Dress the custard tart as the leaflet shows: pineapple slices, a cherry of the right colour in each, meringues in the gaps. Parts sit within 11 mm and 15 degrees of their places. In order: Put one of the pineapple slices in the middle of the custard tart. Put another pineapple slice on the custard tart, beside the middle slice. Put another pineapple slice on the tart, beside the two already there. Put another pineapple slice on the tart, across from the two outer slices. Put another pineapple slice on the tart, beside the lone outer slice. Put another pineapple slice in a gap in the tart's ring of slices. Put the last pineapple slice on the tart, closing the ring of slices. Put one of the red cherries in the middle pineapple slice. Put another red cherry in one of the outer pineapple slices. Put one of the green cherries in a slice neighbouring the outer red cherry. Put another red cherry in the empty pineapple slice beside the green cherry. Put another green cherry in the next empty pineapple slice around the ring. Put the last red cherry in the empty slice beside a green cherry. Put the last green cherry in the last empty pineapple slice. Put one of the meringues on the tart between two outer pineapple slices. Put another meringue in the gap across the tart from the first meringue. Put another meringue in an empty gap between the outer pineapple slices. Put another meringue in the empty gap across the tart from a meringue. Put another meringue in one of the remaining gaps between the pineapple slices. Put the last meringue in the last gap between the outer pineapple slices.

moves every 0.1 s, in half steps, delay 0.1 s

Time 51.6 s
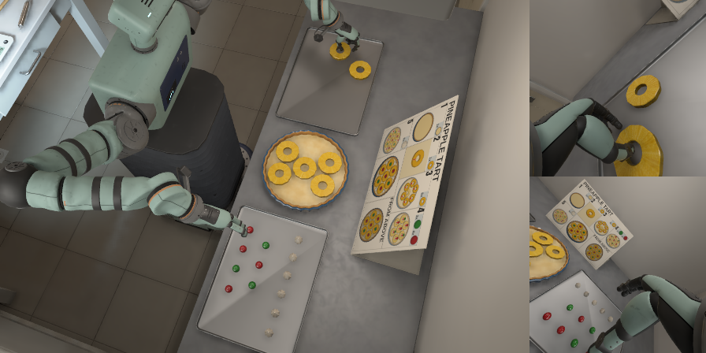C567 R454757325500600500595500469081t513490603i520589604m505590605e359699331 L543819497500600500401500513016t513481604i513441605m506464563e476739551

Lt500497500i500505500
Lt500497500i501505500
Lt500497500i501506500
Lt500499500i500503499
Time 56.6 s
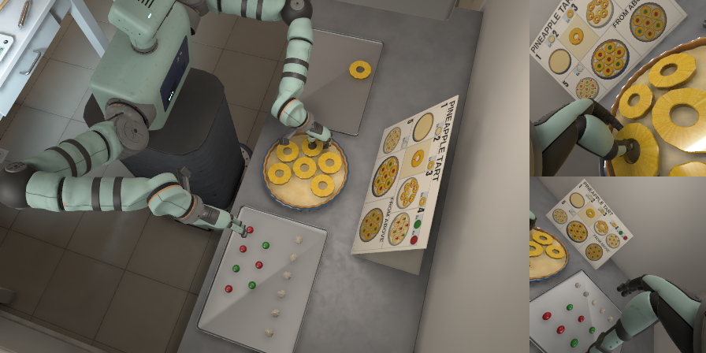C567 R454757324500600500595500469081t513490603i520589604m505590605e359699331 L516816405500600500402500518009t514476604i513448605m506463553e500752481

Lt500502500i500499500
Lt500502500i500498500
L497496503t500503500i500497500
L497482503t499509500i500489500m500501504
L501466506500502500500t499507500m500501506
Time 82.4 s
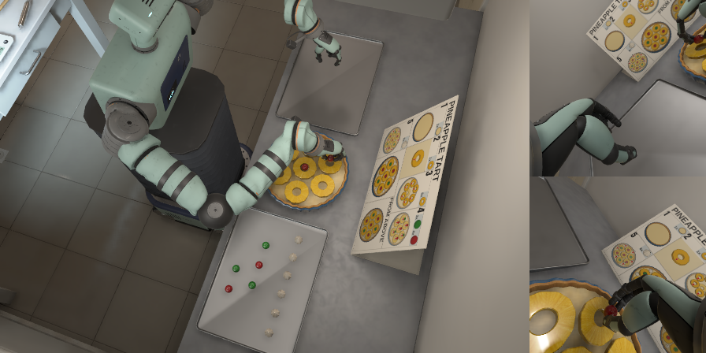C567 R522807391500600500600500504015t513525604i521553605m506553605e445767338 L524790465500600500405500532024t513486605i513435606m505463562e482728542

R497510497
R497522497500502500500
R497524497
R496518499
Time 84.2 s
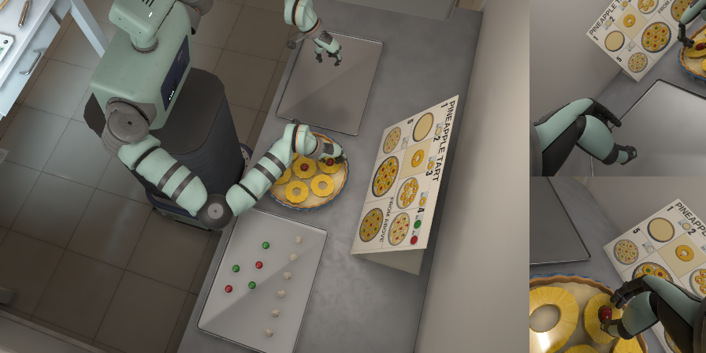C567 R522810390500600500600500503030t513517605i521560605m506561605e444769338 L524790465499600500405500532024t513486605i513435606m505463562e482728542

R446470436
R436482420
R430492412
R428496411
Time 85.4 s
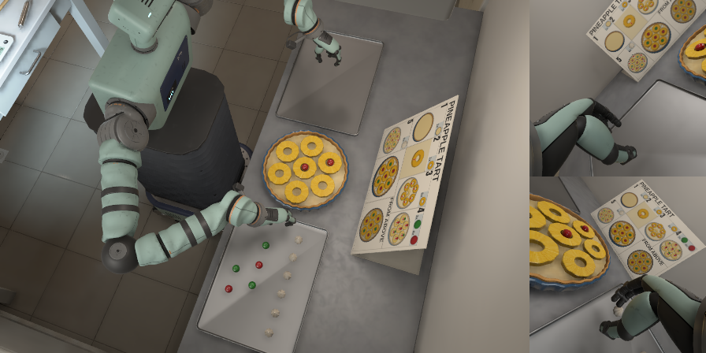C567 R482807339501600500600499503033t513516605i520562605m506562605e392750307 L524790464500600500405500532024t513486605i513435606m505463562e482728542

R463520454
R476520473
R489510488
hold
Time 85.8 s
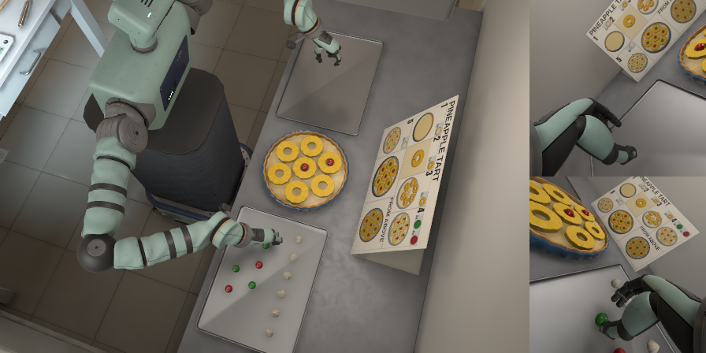C567 R473812329500600500600500503033t513516605i520562605m506562605e383745307 L524790464500600500405500532024t513486605i513435606m505463562e482728542

R499498502
hold
Rt500504500i500497500m499497500
R499510502t500506500i500495500m499495500
R499522502i500495500m500495500
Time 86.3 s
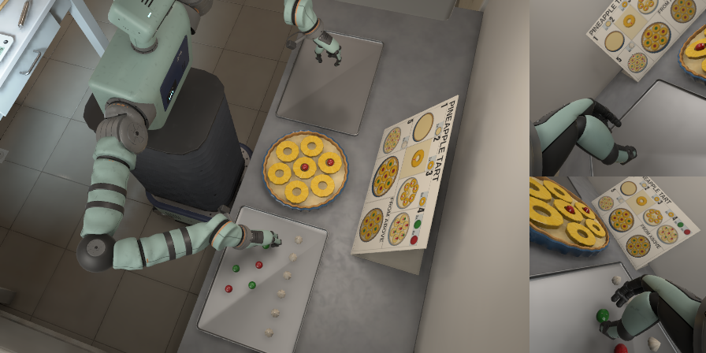C567 R473813328500600500600500503032t513517605i520562605m506562605e383745307 L524790464500600500405500532024t513486605i513435606m505463562e482728542

R499522502t500505500i500495500m500495500e508512499
R499516502t500504500i500495500m500495500e510512500
R499508502t500504500i500495500m500495500
Rt500504500i500494500m500495500
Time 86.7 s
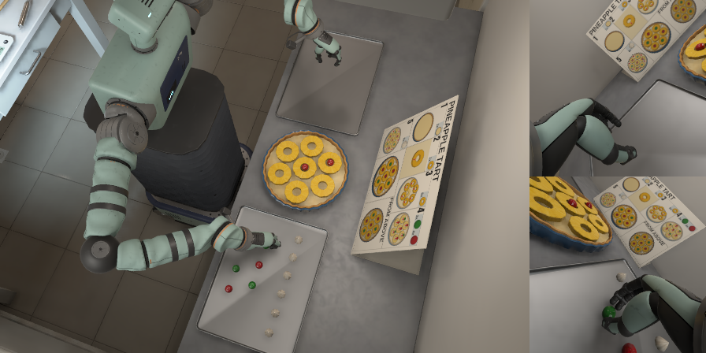C567 R473818328500600500600500503020t513523605i520556606m505556605e384747307 L524790464500600500405500532024t513486605i513435606m505463562e482728542

Rt499500500i500499500
Rt500504499i500498499m500498499
hold
Rt501507498i500497499m500498499
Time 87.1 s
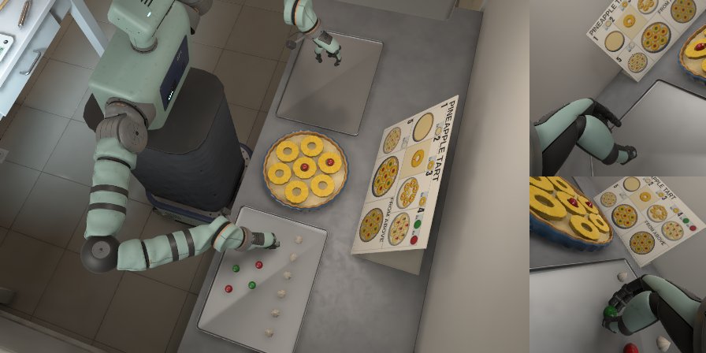C567 R473818328500600500600500503016t513524605i520553606m505552606e384748307 L524790464500600500405500532024t513486605i513435606m505463562e482728542

hold
Rm500497499
hold
R499494502
R499480502
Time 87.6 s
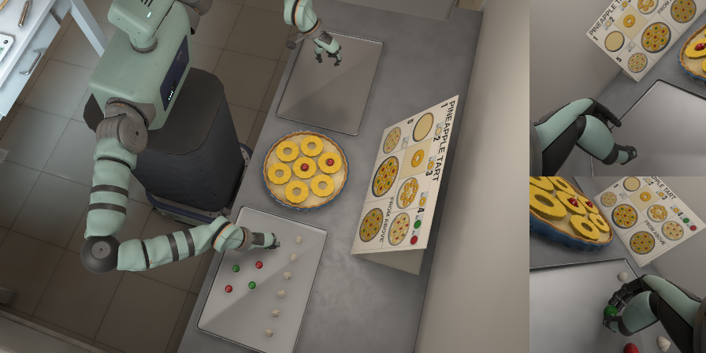C567 R473818328500600500600500503015t513525604i520553605m506553605e384748307 L524790464500600500405500532024t513486605i513435606m505463562e482728542

R499466504
R508456522
R517454542
R528462567
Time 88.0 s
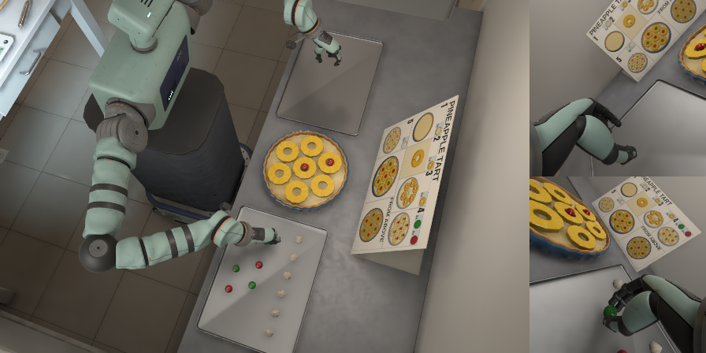C567 R475811331500600500600500503015t513525604i520553605m506553605e384745307 L524790464500600500405500532024t513486605i513435606m505463562e482728542

R537470584
R541476592
R541480595
R541484595
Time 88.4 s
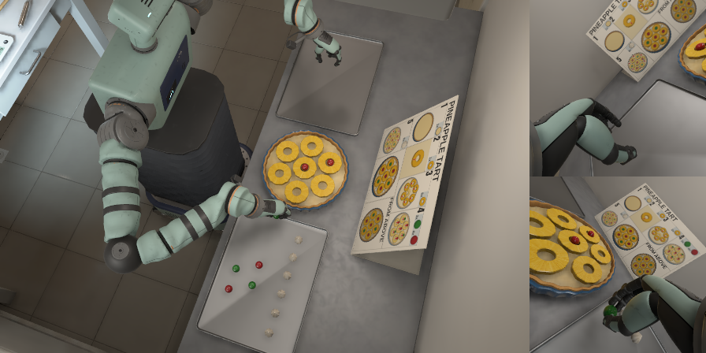C567 R483806349500600500600500503015t513525604i520553605m506553605e396752308 L524790464500600500405500532024t513486605i513435606m505463562e482728542

R541486595
R541488595
R540492594
R540494594
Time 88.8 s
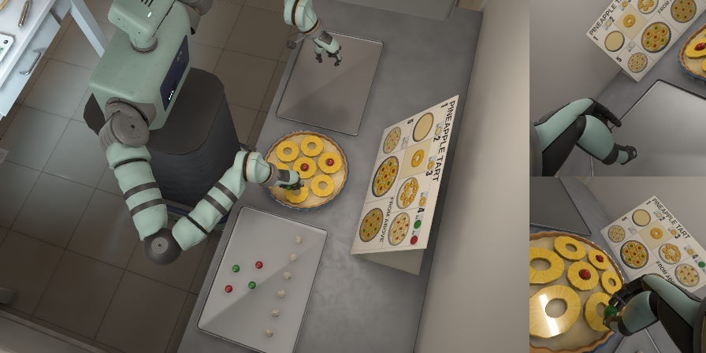C567 R493804370500600500600500503015t513525604i520553605m506553605e415761314 L524790464500600500405500531024t513486605i513435606m505463562e482728542

R540496594
R540498594
R539502591
R536504583
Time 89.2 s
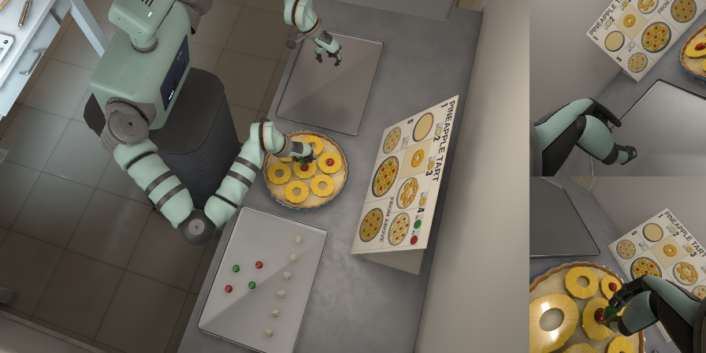C567 R502804391499600500600501503015t513525604i520553605m506553605e435766327 L524790465500600500405500531024t513486605i513435606m505463562e482728542

R530508571
R521512550
R512514530
R503508513
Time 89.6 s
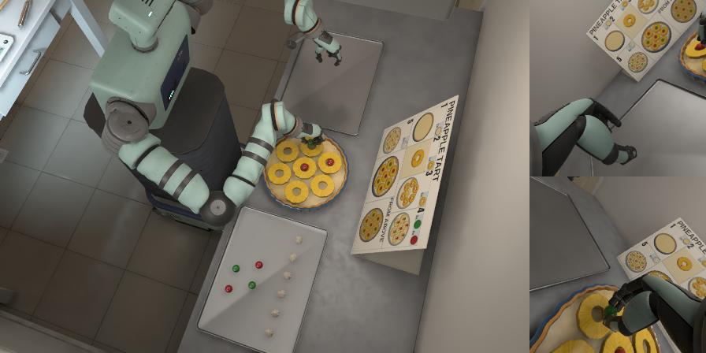C567 R508806405499600499600501503015t513525604i520553605m506553605e446769340 L524790465500600500405500532024t513486605i513435606m505463562e482728542

R499502502
hold
hold
R497510497
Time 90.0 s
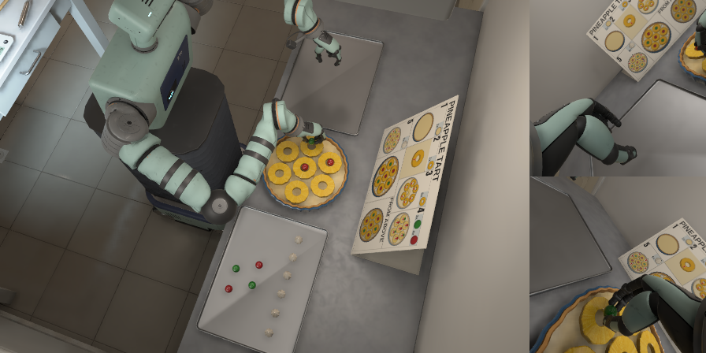C567 R509808406500600500600500503015t513525604i520553605m506553605e447770341 L524790465500600500405500532024t513486605i513435606m505463562e482728542

R497522497
R497522497
R497516497
R497508500
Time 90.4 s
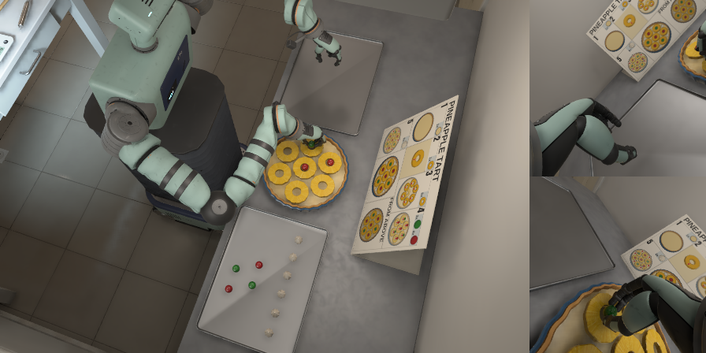C567 R509812406500600500600500503015t513525604i520553605m506553605e446772341 L524790465500600500405500532024t513486605i513435606m505463562e482728542

hold
R498498499t502505499i499496499
hold
Rt501504499i499497499
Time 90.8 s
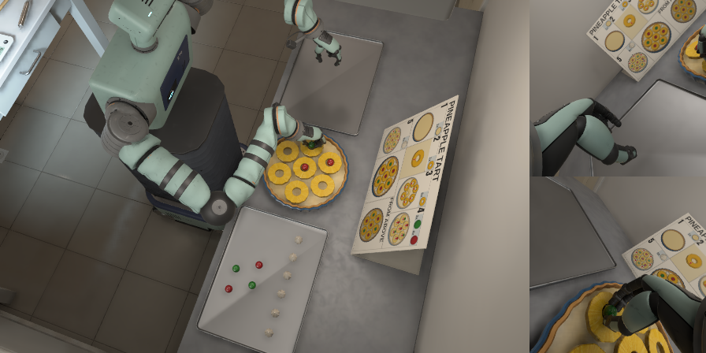C567 R509813406500600500600500503015t514525604i520553605m506552605e445773342 L524790465500600500405500532024t513486605i513435606m505463562e482728542

Rt500501500i500499500m500499500
R497498500t499500500i500501500m500501500
Rt499499500i500502500m500502500
Rt499498500i500503500m500503500
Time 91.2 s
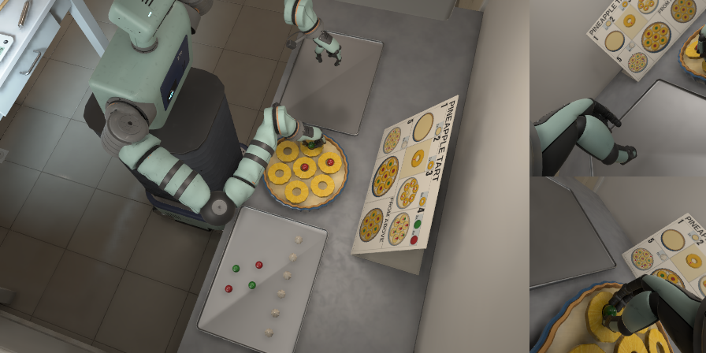C567 R509813406500600500600500503016t514524605i520553605m506553605e445773342 L524790465500600500405500532024t513486605i513435606m505463562e482728542

Rt500497500i500503500m500503500
R498496499t500494500i500506500m500507500
R498482499t499491500i500509500m500508500
R497466495i500506500m500506500
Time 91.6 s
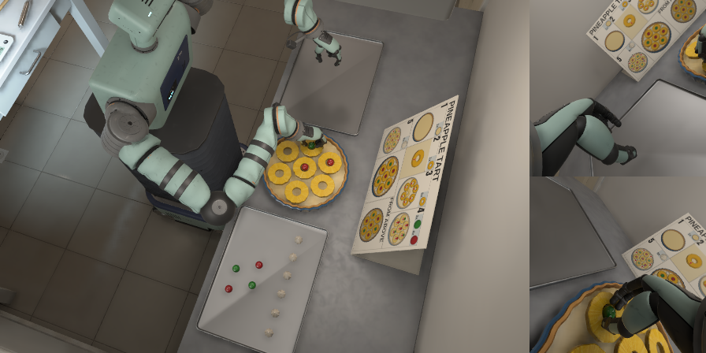C567 R509813406500600500600500503022t513522605i520557605m506556605e445773342 L524790465500600500405500532024t513486605i513435606m505463562e482728542

R486460476t500497500e493472474
R475464451
R465474425t500501500
R458484409
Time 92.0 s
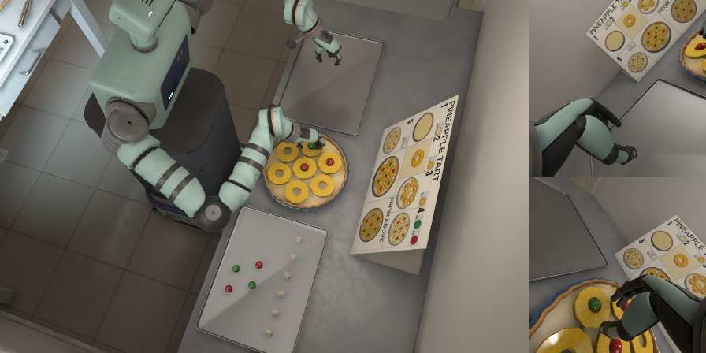C567 R506805398500600500600500503034t513516605i520563605m506562605e443768336 L524790465499600500405500532024t513486605i513435606m505463562e482728542

R456490402502502501500
R454494401
R454496401499502502500
R456498402
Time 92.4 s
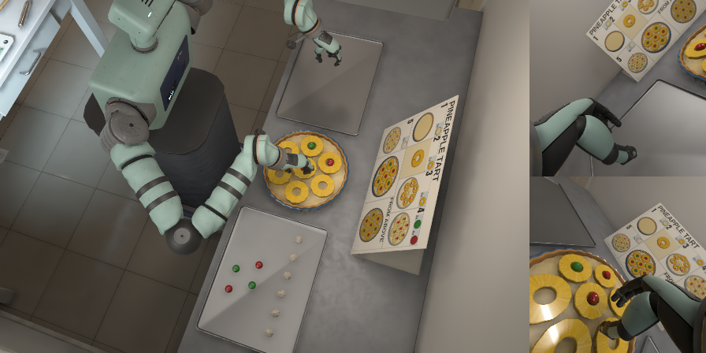C567 R496804377500600501600500502033t513516605i520563605m506562605e427764321 L524790464500600500405500532024t513486605i513435606m505463562e482728542

R456502402
R456502402500502500500
R456504402
R456506405
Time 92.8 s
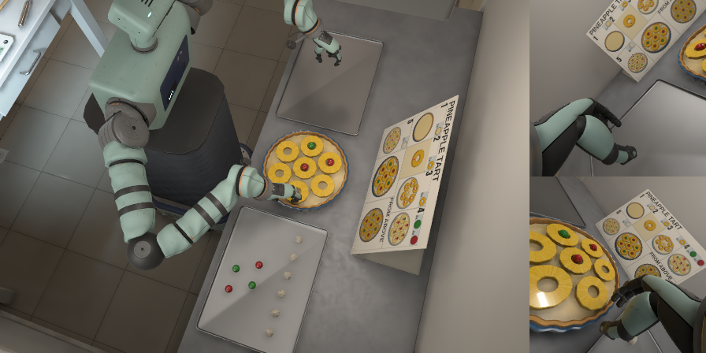C567 R487805356500600500600500501033t513516605i520563605m506562605e407757310 L524790464500600500405500532024t513486605i513435606m505463562e482728542

R456506405499502502500
R457508403
R457510403500502500500
R458512406
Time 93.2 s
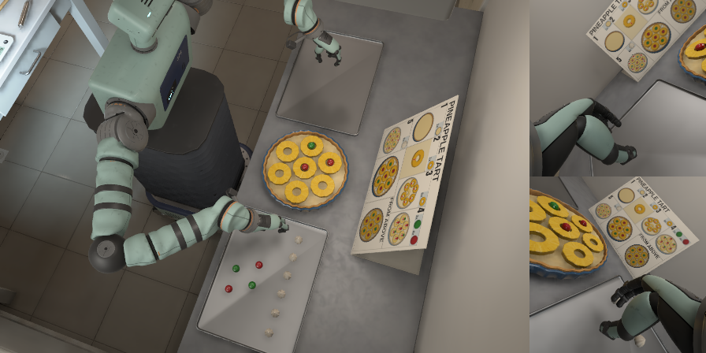C567 R478807334500600500600500500033t513516605i520563605m506562605e389747307 L524790464500600500405500532024t513486605i513435606m505463562e482728542

R460514416
R467516429
R476518450499502502500
R484518469
